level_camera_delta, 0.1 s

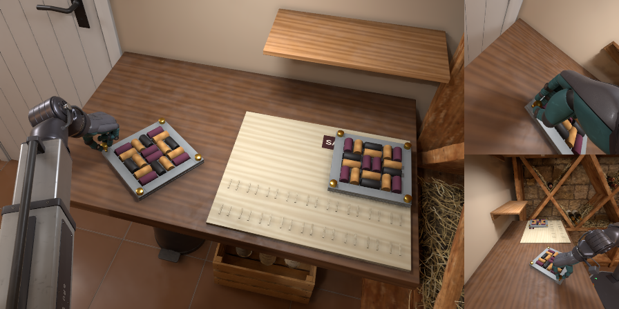R -344 815 748, -1 100 0, 52 0 86, 10, tips 15 35 121, 23 60 122, 6 59 123, -8 29 64, -17 31 57. Base. Camera 1725, 0 75 66, 100 0 0

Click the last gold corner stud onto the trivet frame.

R499502501500500500490t501512496i499493498m500494497r500500500l501500501 B500500500
